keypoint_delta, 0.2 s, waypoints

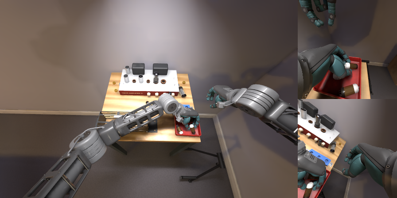R 296 491 276, 0 100 0, 4 0 100, 25, tips 16 28 124, 24 68 125, 6 68 125, -10 40 66. L 226 618 199, 22 87 -43, -90 1 -43, 19, tips 15 -31 123, 23 -66 125, 6 -62 124, -10 -43 56. Head 1 59. Camera 649, 0 86 51, 100 0 0

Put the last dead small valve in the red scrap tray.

R500500500500500495500500504t500497500i500501501m500501501r500500501 L500500500490500496510500505t500506501i500497500m500494501r500501505 E499500
